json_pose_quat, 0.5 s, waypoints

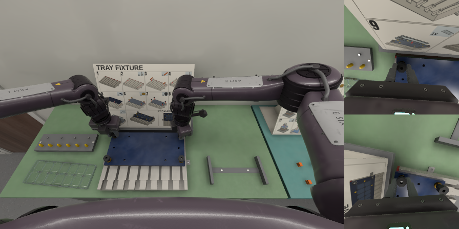R 441 -37 80, 0 1 -100, -96 -28 0, 26. L 442 279 80, -1 0 -100, -1 -100 0, 25. Base. Head 0 54. Camera 128 3 675, 59 0 -81, 0 -100 0
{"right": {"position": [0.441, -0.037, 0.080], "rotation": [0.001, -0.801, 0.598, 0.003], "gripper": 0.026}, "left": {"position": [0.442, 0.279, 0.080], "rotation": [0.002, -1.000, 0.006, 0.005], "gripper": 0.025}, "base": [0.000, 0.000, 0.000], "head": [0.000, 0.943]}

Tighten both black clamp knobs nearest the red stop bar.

{"right": {"position": [0.442, -0.036, 0.080], "rotation": [0.001, -0.787, 0.616, 0.003], "gripper": 0.000}, "left": {"rotation": [0.001, -1.000, 0.029, 0.005], "gripper": 0.000}, "base": [0.000, 0.000, -0.001]}
